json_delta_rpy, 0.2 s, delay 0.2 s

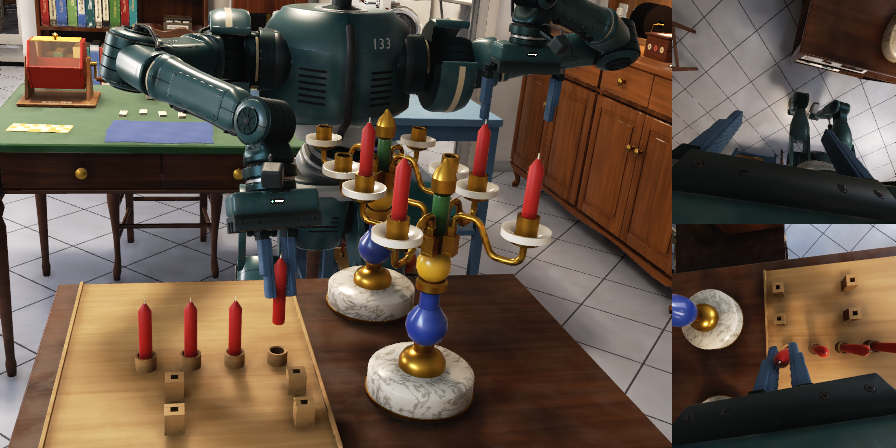R 654 -176 115, 42 8 -90, 17 -99 -1, 15. L 260 282 252, 0 0 -100, 0 -100 0, 110. Base. Camera 1520 -290 543, -91 19 -36, 18 98 7

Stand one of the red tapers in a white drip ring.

{"right": {"position": {"x": -0.1, "y": 0.1, "z": 47.5}, "rotation": {"roll": -0.3, "pitch": 0.3, "yaw": 0.5}, "grip": 0.00}}
